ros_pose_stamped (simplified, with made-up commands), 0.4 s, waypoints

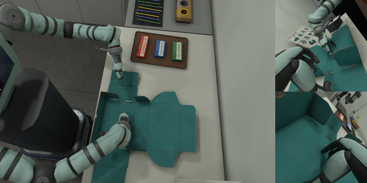R 558 -43 13, 0 2 -100, 10 99 2, 54, tips 15 -7 102, 13 82 106, 5 37 62. L 509 154 99, 7 -31 -95, -42 86 -31, 31, tips 13 -9 91, 13 -70 91, 5 -36 62. Base. Camera 623 -301 941, -1 42 -91, 99 10 3
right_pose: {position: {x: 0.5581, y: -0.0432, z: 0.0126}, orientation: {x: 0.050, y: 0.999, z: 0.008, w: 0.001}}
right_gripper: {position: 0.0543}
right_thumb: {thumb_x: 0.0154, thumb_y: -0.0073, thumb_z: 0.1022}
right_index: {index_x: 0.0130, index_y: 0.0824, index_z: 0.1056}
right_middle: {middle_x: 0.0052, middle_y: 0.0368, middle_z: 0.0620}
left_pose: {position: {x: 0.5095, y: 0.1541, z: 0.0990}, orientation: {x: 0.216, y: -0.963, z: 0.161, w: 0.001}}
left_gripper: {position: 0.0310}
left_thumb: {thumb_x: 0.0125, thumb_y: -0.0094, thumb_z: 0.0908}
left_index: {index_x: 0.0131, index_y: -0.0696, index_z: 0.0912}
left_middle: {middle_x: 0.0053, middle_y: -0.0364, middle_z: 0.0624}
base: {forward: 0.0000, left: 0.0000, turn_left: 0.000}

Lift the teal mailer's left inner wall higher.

right_pose: {position: {x: 0.5579, y: -0.0447, z: 0.0049}, orientation: {x: 0.052, y: 0.999, z: -0.001, w: 0.000}}
right_gripper: {position: 0.0394}
right_thumb: {thumb_x: 0.0170, thumb_y: -0.0064, thumb_z: 0.1024}
right_index: {index_x: 0.0133, index_y: 0.0736, index_z: 0.1072}
right_middle: {middle_x: 0.0052, middle_y: 0.0372, middle_z: 0.0617}
left_pose: {position: {x: 0.5242, y: 0.1846, z: 0.0950}, orientation: {x: 0.072, y: -0.978, z: 0.198, w: 0.000}}
left_gripper: {position: 0.0306}
left_thumb: {thumb_x: 0.0133, thumb_y: -0.0092, thumb_z: 0.0906}
left_middle: {middle_x: 0.0053, middle_y: -0.0364, middle_z: 0.0623}
